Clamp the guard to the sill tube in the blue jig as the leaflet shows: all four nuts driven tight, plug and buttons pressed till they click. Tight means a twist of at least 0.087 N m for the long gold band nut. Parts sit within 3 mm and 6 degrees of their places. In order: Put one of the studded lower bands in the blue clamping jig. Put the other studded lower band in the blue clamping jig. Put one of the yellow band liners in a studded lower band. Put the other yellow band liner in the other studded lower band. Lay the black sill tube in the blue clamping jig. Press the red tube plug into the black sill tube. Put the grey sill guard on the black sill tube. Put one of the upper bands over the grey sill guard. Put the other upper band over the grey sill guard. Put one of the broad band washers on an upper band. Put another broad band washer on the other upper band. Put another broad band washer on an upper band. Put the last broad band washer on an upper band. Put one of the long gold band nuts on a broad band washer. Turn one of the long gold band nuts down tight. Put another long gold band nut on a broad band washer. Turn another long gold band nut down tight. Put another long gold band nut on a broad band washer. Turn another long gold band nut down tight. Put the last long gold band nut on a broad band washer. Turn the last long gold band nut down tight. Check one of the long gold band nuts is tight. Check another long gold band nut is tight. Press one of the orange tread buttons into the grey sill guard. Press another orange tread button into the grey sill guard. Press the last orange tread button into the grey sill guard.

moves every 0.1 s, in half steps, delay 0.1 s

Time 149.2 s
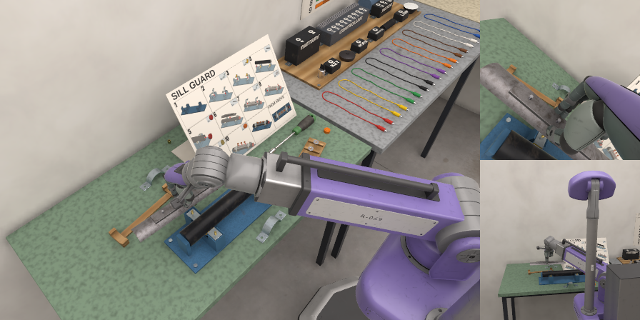C548 R464696387500600500429500570019t516530622i520565623m507564622r492529564l484531556e511652368

Rt501537480
B499496500
B494486500
B488471500
Rm498480491 B482458500
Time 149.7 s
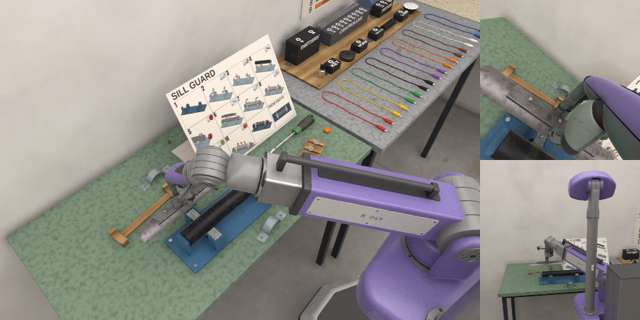C548 R465697388500600500429500570019t513530621i520564623m507565623r492529564l484531556e513652369

B479449500
B478448500
Rt508536481m498479489 B480452500
B485464500
B491477500
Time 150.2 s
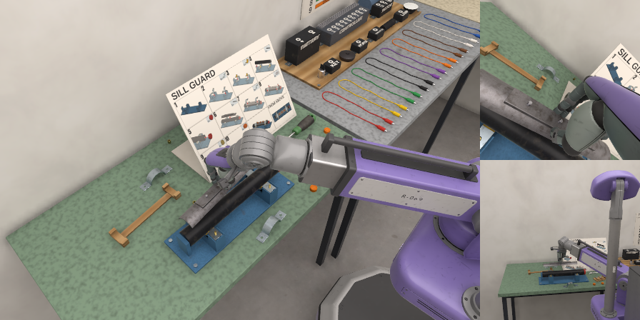C548 R490696399500600500429500570019t510530621i520564623m507566623r492529564l484531556e536652380

hold
Rt508537481i501477493m500480491
hold
hold
Rt508537481i497483495m498479490
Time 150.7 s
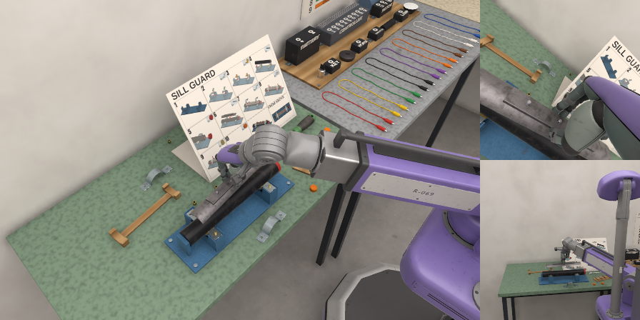C548 R494697402500600500429500570019t511529621i525562623m507565623r492529564l484531556e542652383

Rt511538480i496485495m497478489
hold
Rt513538480m500479490
Ri495480494m505484493
Rt505539479i495478493m505486493
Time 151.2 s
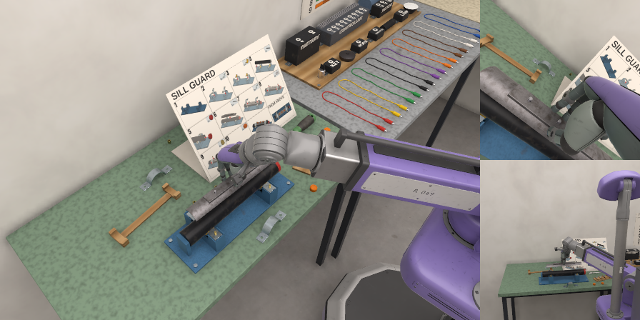C548 R495697402500600500429500570020t517529622i526565623m502563622r492529564l484531556e542652383

hold
R502502500t503537480m500482491
R502516500
R502528498
R502534498
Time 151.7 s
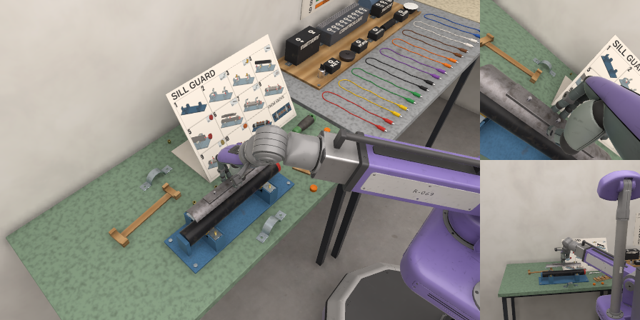C548 R494698402500600500429500570020t516530622i525565623m506564623r492529564l484531556e542653383

R502526498
R502512500
hold
R502494502
hold
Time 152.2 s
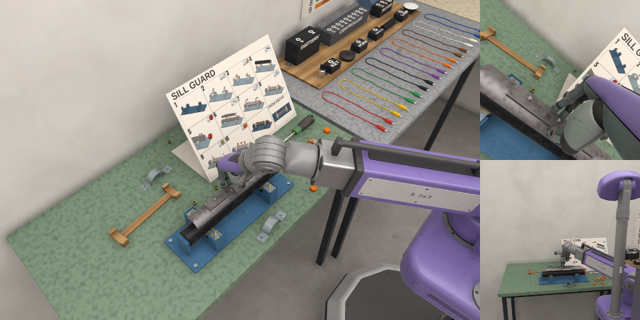C548 R494704401500600500429500570020t516530622i525565623m506564623r492529564l484531556e542658383

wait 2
R502510500
R502522500502498502500
R502528500
R502522500501498504500
R502516500
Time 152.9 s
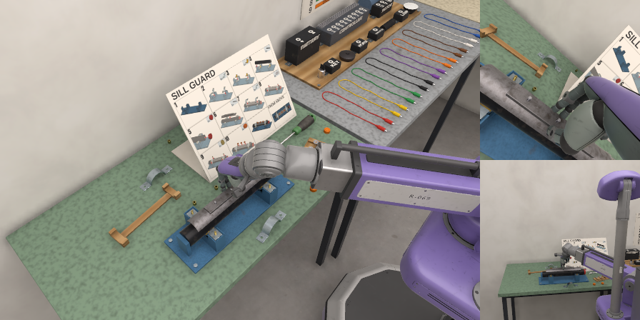C548 R494708401499600501428499570020t516530622i525565623m506565623r492529564l484531556e542662382

R502512500
hold
hold
R502498502
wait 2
R502500500t502520492i497488497m500490496r500500499
Rt499500500i500499500m499500500r500500501l501500500
Rt500499500i500501500m500501500r499500500l499500500
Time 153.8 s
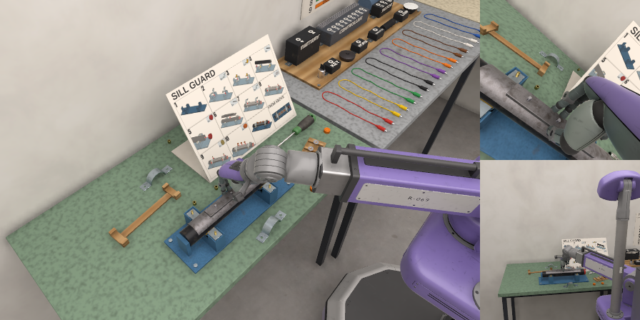C548 R494711401498600500428498569020t516530622i525565623m506565623r492529565l484531556e543664383

Rr500500499l499500500
Rt500500499i500501500m500501500r500500499l500500501
R502496502t500499500l501500500
R502492502t500496500i500507500m500505500r500500501l501500501
R502486502t500492500i499508499m501508499r499501505l500499505
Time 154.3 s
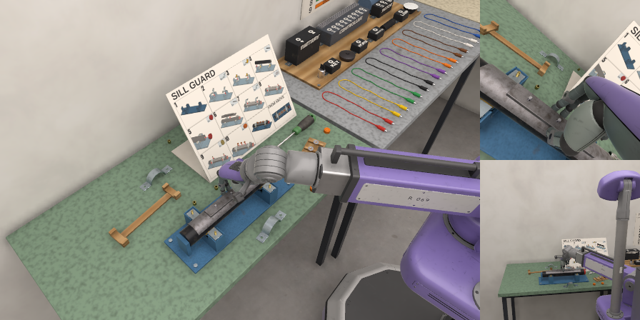C548 R494711401498600500428498569025t515527622i526567624m505567623r492529565l483531556e543664382

R502480502t500492500i499508499m501509500r499501506l500500509
R502472502t500495500i499503499m501505500l500500506
R502464500t500499500i499501500m500501500r500501503l499502508
R502460500r500501503
R502472500r500501503
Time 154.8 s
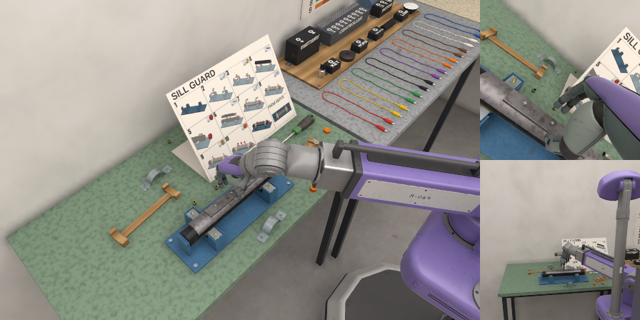C548 R494705401498600500428498569041t515519622i524575623m506576623r492530572l482531565e543660383

R502486502r500501503l501501504
Rr500501503l501501502
Rl500501502
hold
Rl500500501
hold
R502500502
hold
